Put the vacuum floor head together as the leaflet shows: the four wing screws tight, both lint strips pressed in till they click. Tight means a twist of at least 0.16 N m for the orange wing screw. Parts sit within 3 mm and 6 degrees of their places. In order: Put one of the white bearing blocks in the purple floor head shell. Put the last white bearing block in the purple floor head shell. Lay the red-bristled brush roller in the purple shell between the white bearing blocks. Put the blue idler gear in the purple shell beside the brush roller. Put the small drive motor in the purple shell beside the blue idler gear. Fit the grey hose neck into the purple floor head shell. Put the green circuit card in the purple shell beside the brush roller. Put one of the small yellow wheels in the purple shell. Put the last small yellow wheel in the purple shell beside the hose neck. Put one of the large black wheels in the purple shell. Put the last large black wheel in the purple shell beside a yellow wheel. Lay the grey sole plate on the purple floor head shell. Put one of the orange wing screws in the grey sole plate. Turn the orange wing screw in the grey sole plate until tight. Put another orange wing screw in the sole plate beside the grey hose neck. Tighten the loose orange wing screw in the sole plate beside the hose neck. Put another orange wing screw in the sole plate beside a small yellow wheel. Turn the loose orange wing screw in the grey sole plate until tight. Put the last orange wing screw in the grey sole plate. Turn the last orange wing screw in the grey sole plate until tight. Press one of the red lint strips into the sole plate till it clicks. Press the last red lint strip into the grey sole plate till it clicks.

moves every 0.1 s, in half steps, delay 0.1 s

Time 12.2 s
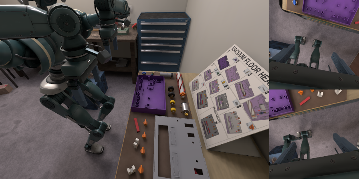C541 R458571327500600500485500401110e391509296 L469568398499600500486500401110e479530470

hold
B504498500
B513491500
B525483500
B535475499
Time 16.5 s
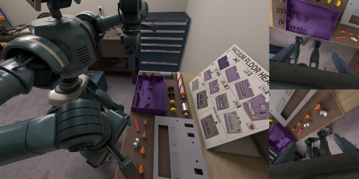C541 R483595297510594533446533423110e404547261 L496568374499600500486500401110e506530445

R523522538503494503500e540526496
R521520535501494504500e542518497 Le498498500
R521518535497494503500e543508499 Le498498500
R521514533495492503500e546502498
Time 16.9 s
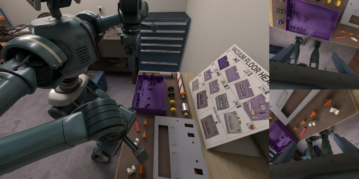C541 R488599304507594534449533421110e413551260 L495568374499600500486500401110e506530445

R520512531493492503500e545494501 Le500498502
R517512524491492502500e542486503 Le500498502
R515508516489494502500e538482504 Le500502500
R514506511487494503500e538478506
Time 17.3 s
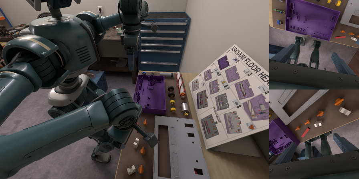C541 R491601309503596529453527416110e422548261 L496568374499600500486500401110e505530445

R513504507485494503500e534476505
R510502502485496503500e531476507
R509500498485498501500e525470507
R508498491485498501500e519470506
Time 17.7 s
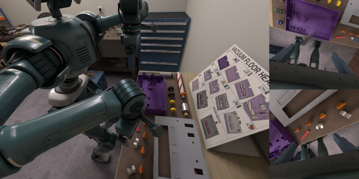C541 R494602310500598518455516412110e429543262 L496568374499600500486500401110e505530445

R506498489485500501500e513472505
R506498489485500501500e517472508
R505496487488500499500e509476506
R505494487490500500500e507476506
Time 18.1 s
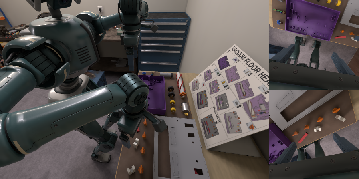C541 R495601308500600509455508411110e431538263 L496569374499600500486500401110e505530445

R503496486490500500500e507478506
R503496488490502500500e507482506
R502498490e503486505
R501498494496500501500
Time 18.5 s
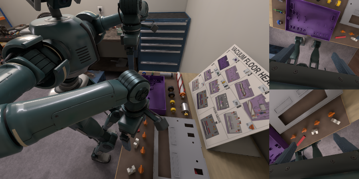C541 R496601305500600502454501411110e433533264 L496569374499600500486500401110e505530445

R501498496
R500498498498500500500
hold
hold
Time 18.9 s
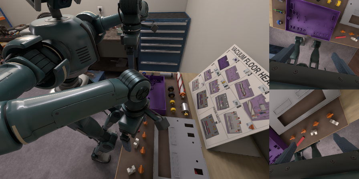C541 R496600304500600500455500411110e433532265 L496568374499600500486500401110e505530445

R498514502500500500460 L497504503500488500460e497488503
R498528502500500500460e503522497 L494510507500472500460e495476513
R495544503500500500460e505536495 L489516512500456500460e494478517
R493552503498500500460e503534495 L487520514500442500460
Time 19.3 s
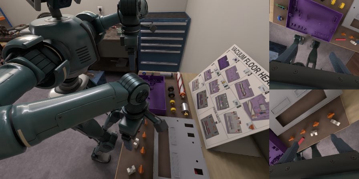C541 R495605305500600500455500411087e433536264 L494570375499600500504500400087e505527447

R495546503498500500460e508518500 L484524517500430500461
R497530503500500500462 L484526519500426500500
R498516502 L483528521500422500500
R500506500 L484528519500422500500
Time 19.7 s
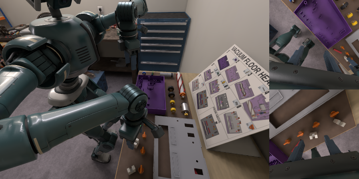C541 R494613305500600500455500411051e434539264 L491576379500600501555501416051e504526451

L482526519500422500500
L482528519500420500500e501504516
L482528519500420500500
L482528519500420502500
